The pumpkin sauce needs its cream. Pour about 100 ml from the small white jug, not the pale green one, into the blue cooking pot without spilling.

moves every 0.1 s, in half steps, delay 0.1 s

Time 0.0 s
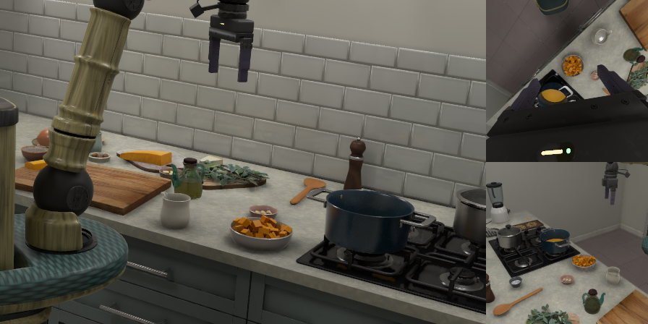C515 R498573697500600500444500583110e443530645

hold
R498508500500502500500
R496520501498504502500
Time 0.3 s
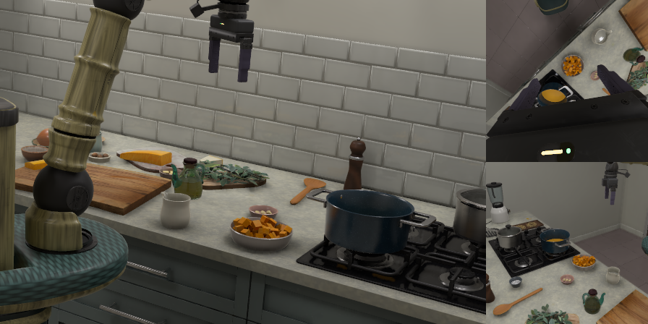C515 R498573697500600500445500583110e443530645

R494530501497510505500
R492540501495520509500
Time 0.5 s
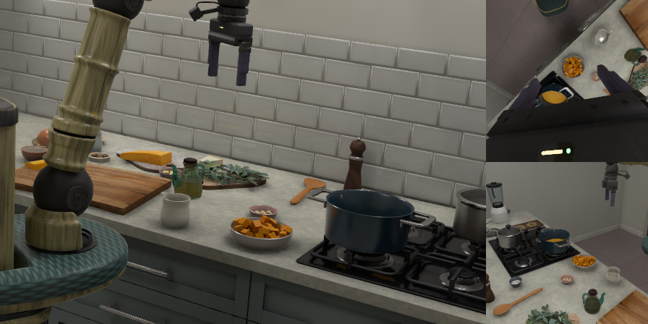C515 R498576697498600499446500584110e443530645

R490548501496528511500
R490550503494532513500
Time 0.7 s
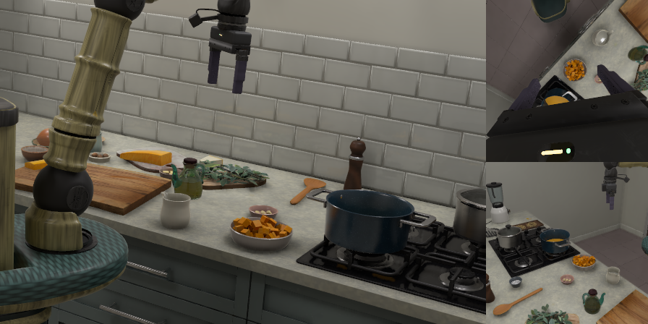C515 R497581697494600497454500589110e443530645

R488550504494532513500
R488552504496532515500
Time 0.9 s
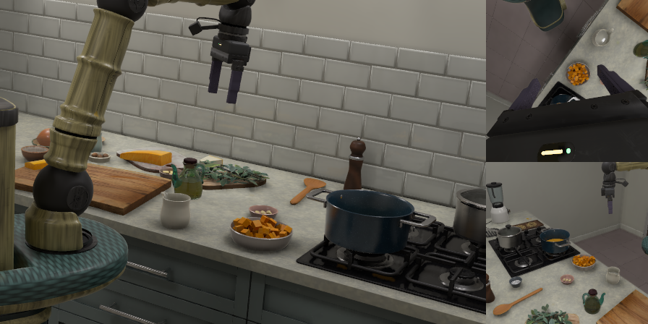C515 R496586698489599496466500594110e445531646

R488552504496532515500
R488550504498534514500
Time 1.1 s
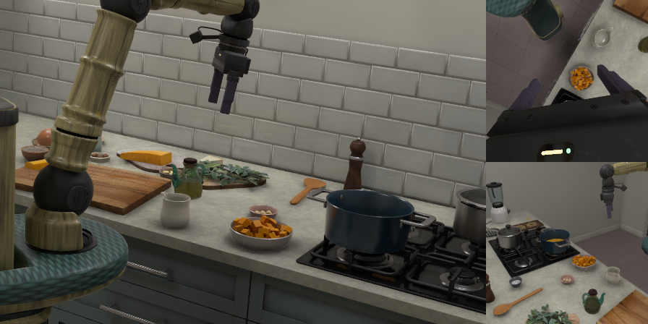C515 R494592698483598496478500598110e446531647

R489550506498534514500
R489550506498532514500
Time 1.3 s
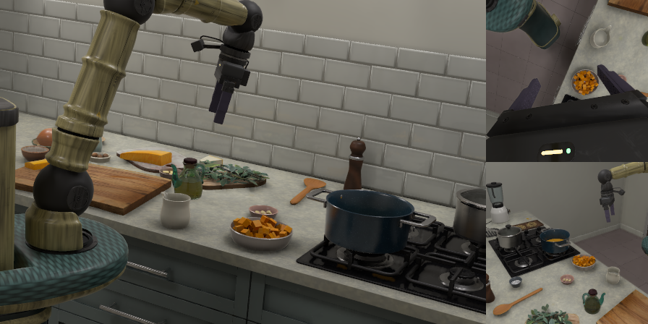C515 R493598699477597498491500600110e448532649

R489550508500532514500
R487550510502532516500
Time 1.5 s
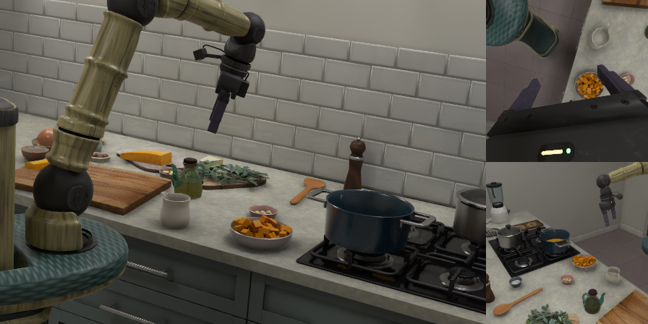C515 R492604700472596500503501600110e449533650

R487550510502532516500
R489550510502532514500
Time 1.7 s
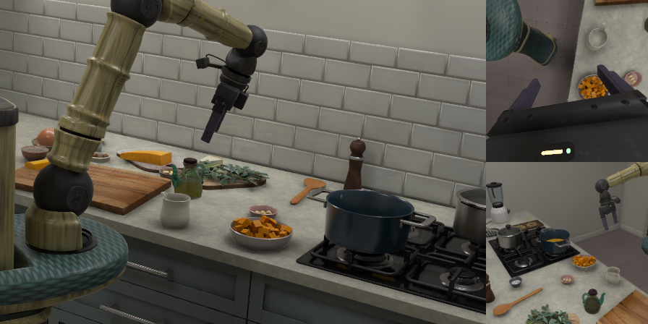C515 R490609701466594505516500599110e451533650

R489550510504532514500
R488550512506532513500
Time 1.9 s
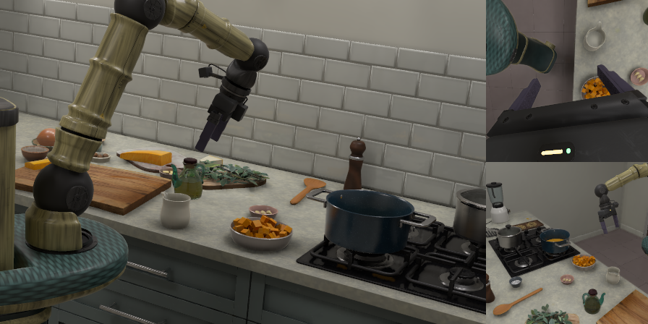C515 R489615702462592510528501596110e453534651

R488548514506534513500
R490548514506534513500
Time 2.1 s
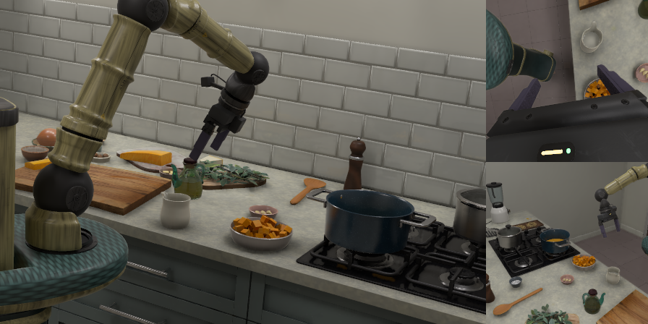C515 R488621703459590517540500592110e454535651

R490548516508532513500
R490548516510532513500
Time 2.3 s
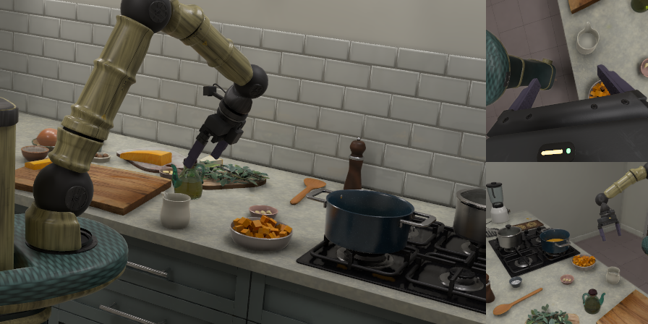C515 R487626705458587525551500586110e456535652

R488546518510532513500
R489546520510532511500
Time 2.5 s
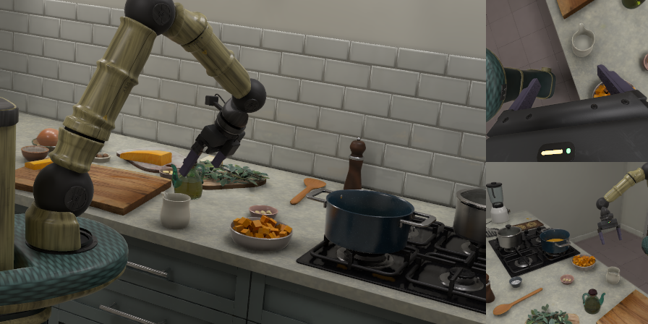C515 R485631707457584534562500579110e458536652

R489546522510532511500
R491546522512532510500
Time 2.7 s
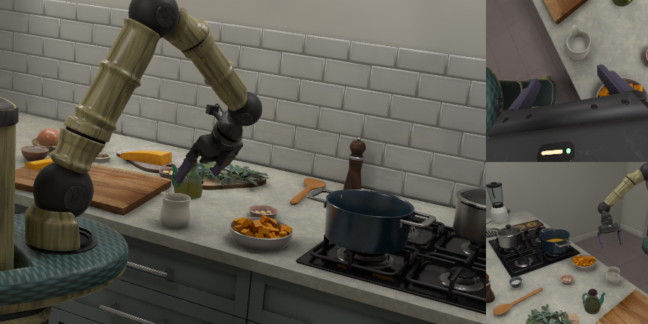C515 R484637709458581542571500570110e460537653

R491544524511532508500
R491540524511530508500
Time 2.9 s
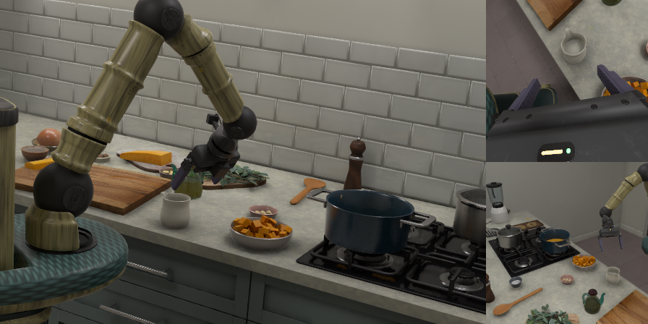C515 R483642712461577550579500561110e462538653

R489536524511526506500
R491532522509522505500
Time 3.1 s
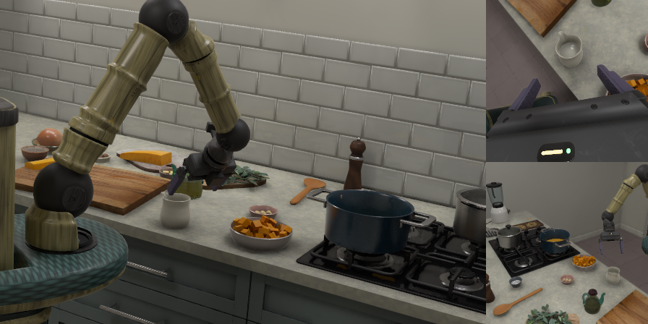C515 R482646715465574558585500552110e465540654

R492524517507514503500
R492516513502508502500
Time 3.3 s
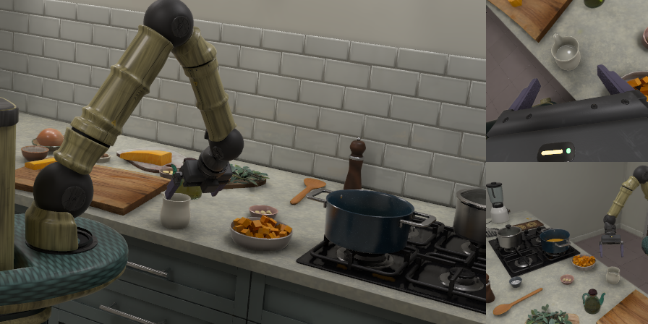C515 R481650717468571562589500545110e467541655

R495508509
hold
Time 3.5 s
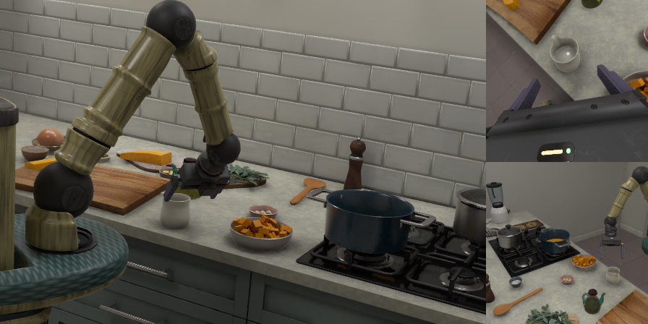C515 R481651718469571563590500543110e468542655

R500500500
R500500500
hold
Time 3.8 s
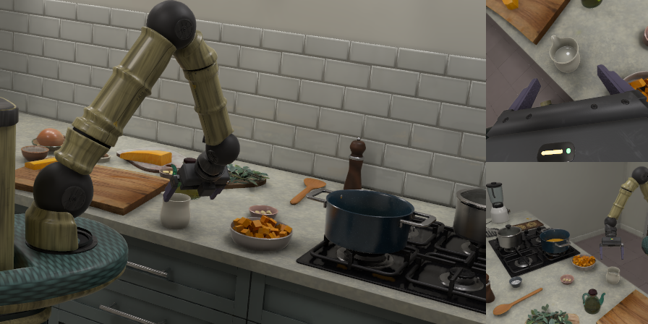C515 R481651719469571563590500543110e468542656

R497504505
R493512509
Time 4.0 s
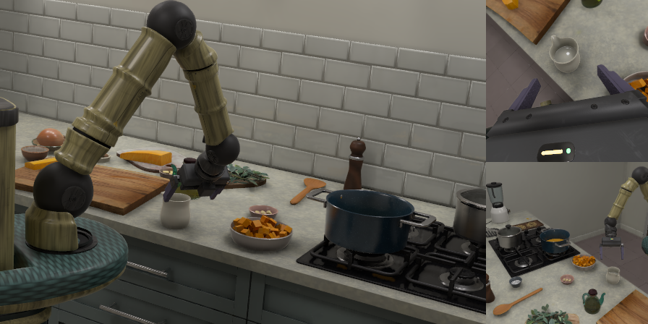C515 R481652719469571563590500543110e468542656

R489524520
R482538531
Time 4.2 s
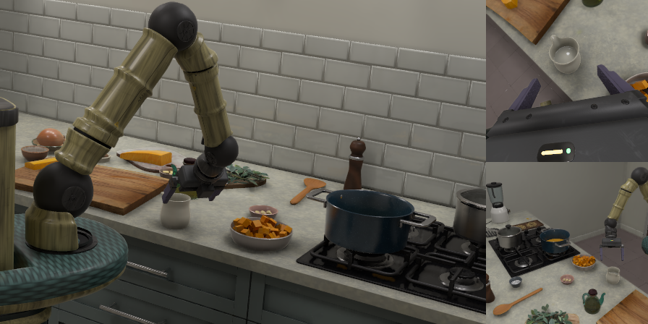C515 R480653720469571563590500543110e469543657

R480546539
R478550544
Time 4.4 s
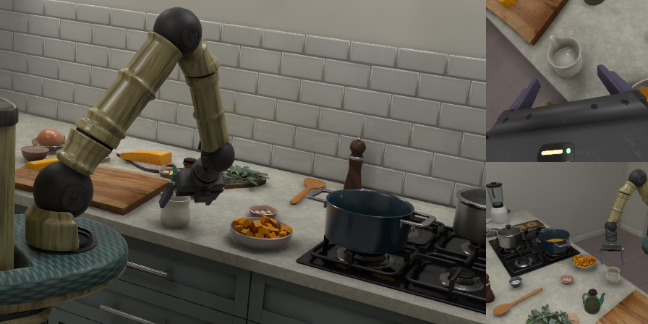C515 R478658724469571563590501543110e471546660

R476548542
R479544537
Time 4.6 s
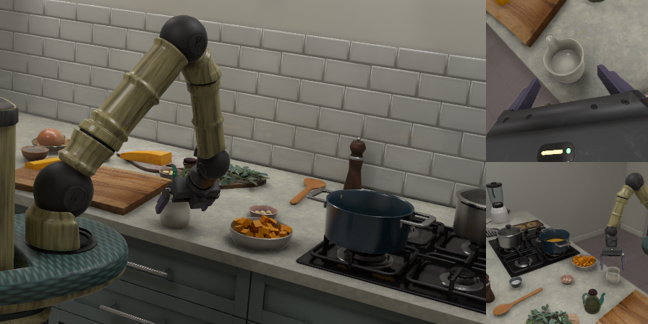C515 R475664729469571563590501544110e474550664

R483536533
R486528526
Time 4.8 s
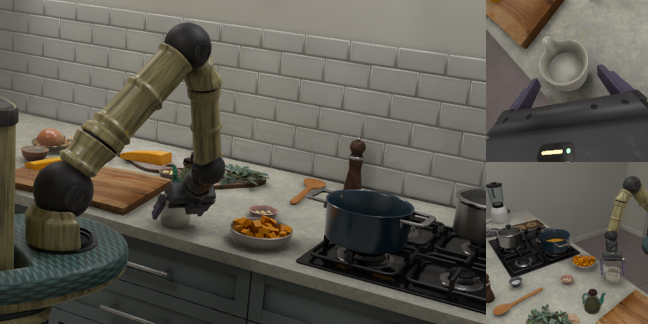C515 R473669733469571563590501544110e477554669

R491520520
R494512511
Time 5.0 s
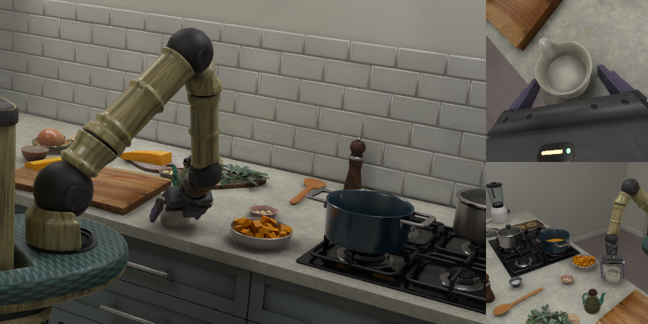C515 R472672736469571563590501544110e478557672

R497506505502500500500
hold
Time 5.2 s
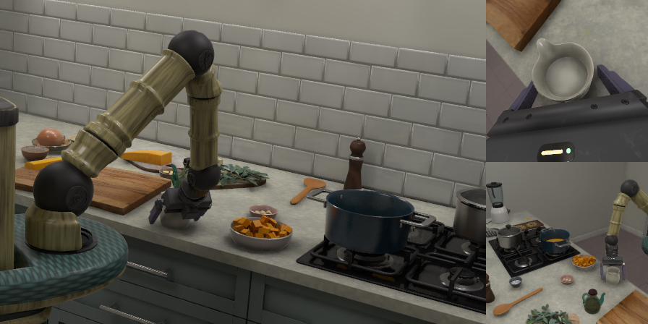C515 R471673737469571563590500543110e478558673

R500500500
hold
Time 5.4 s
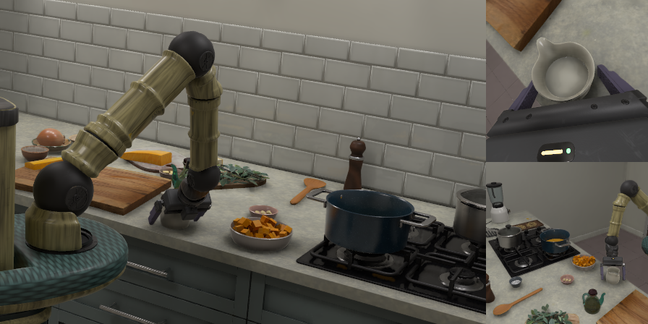C515 R471673737469571564590500544110e478558674

R500498500500500500460
R500498500500500500460
R500500500500500500460
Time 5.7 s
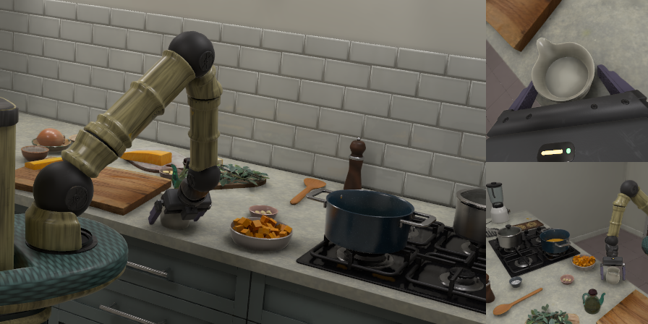C515 R471673737469571564590500544106e478558674

R500500500500500500460
R500500500500500500490
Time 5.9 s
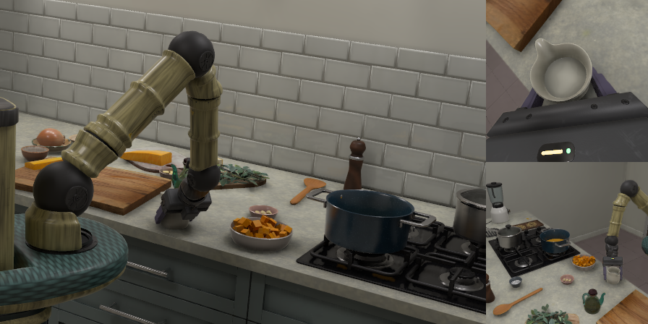C515 R471673737469571564590500544077e478558674

R500494500500500500490
R500486500500500500490
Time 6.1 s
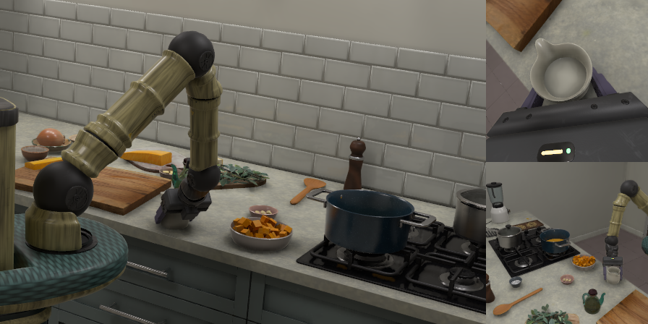C515 R471673737469571564590500544077e478558674

R502468498
R507450495
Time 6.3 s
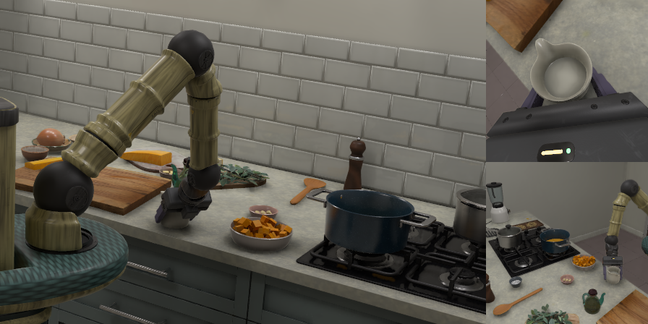C515 R472672737469571564590500544077e478557673

R521432491500502500500
R536420485500504500500
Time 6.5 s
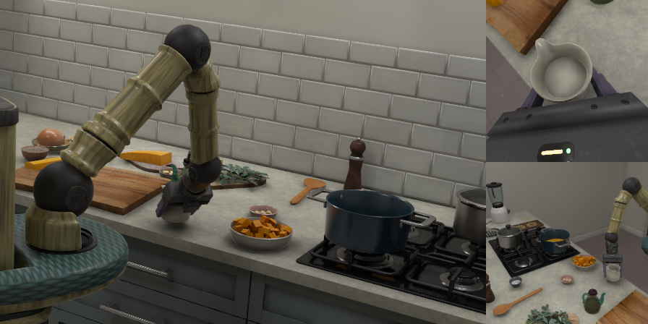C515 R472667737469571564590500544077e475554670

R553418476500506500500
R568422470500510500500
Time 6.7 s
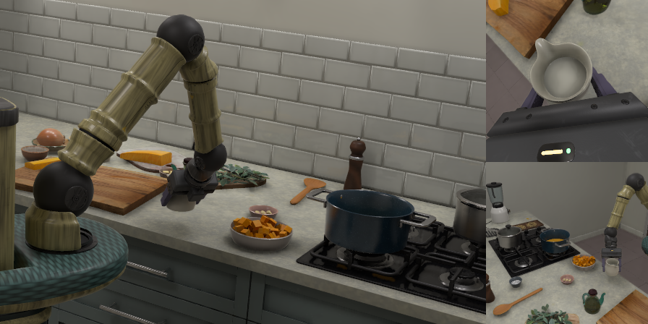C515 R476658735470571564591500542077e472548665

R580432466500512500500
R588440463500512500500
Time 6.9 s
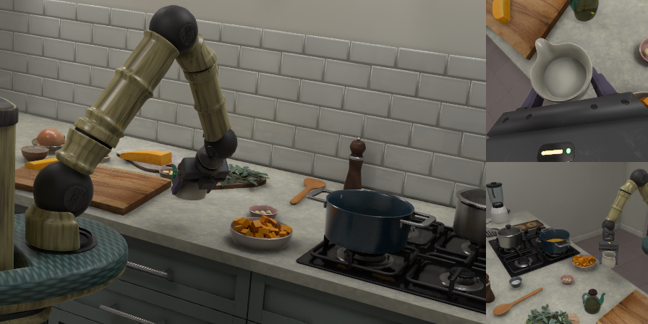C515 R483650732473571565592500539077e469544660

R593450460502514500500
R595458460502514500500
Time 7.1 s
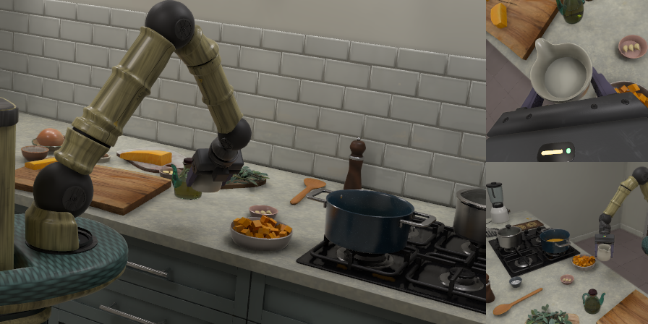C515 R493643727476571566594500535077e468542656

R597464459500512500500e514504488
R599468459500512500500
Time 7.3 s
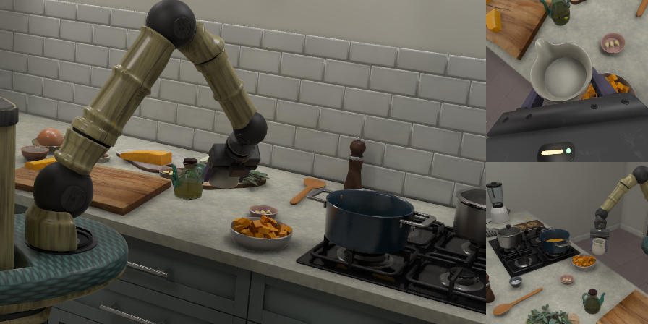C515 R503638723479571568596500529077e469542653

R599474459500514500500
R601478455500514500500
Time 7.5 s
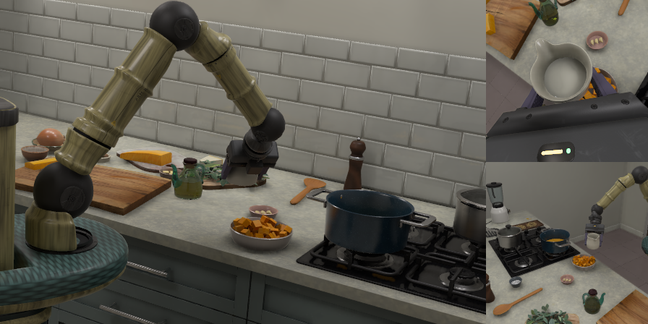C515 R514635718482571568597500525077e471543652

R601480455500512498500
R601484457500512498500
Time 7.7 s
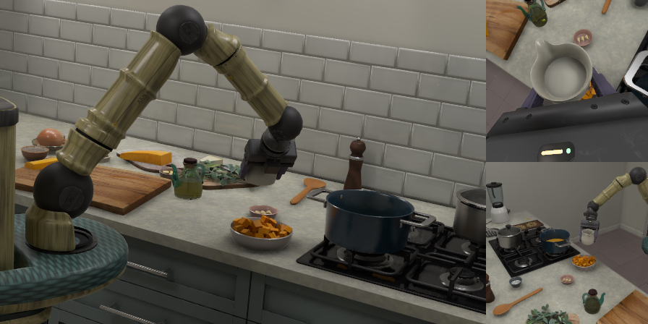C515 R525633713486571569598500520077e474544651

R603486459495514497500
R603490457491514493500
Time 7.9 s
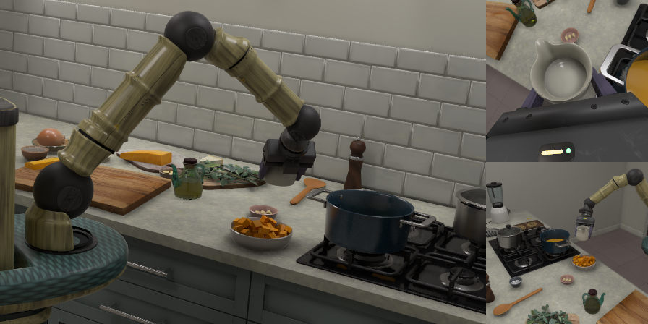C515 R536631708489571569599500515077e479547650

R603492457489514492500
R605494456484514490500
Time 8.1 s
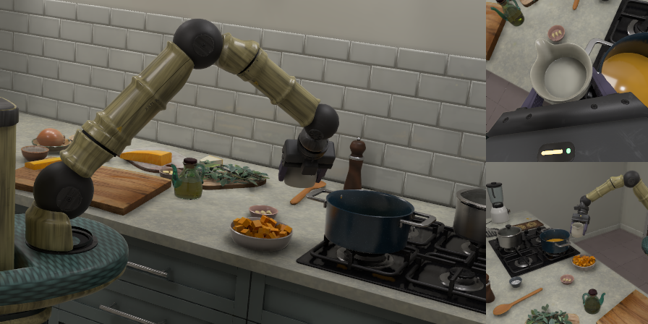C515 R545630704493573568599499511077e483550649

R607498458480514487500
R605500458478514487500
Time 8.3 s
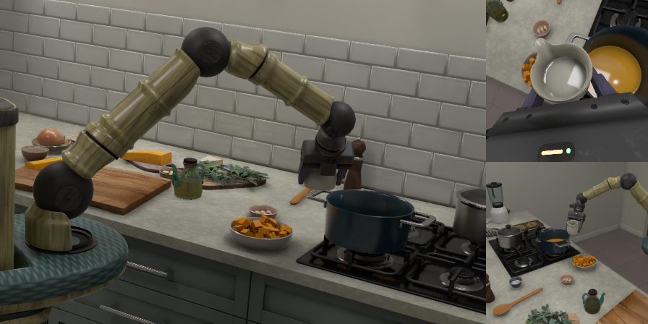C515 R560629698500578563600496505077e488554650

R603502461476512487500
R599504461474512486500
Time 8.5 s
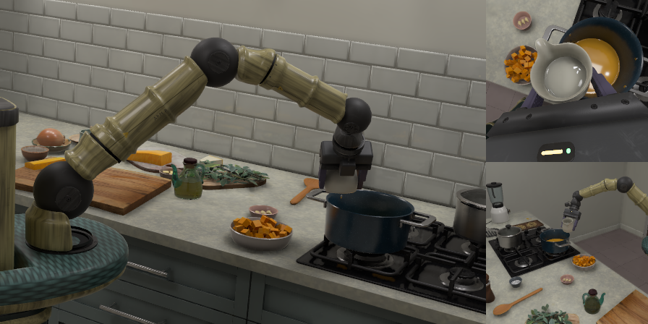C515 R571630693507583555600491501077e492560651

R586504467476510487500
R567502474480504491500
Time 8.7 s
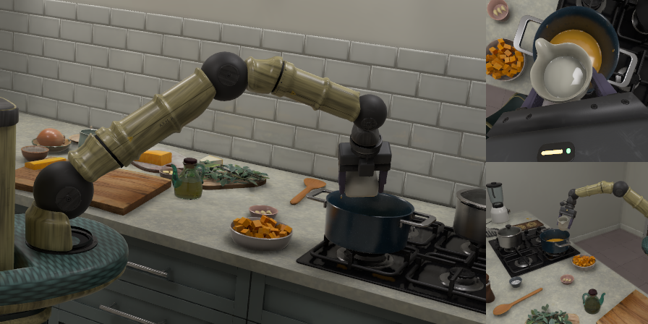C515 R583630688513588546599487498077e498567653

R550502481485502492500
R532502487491502495500
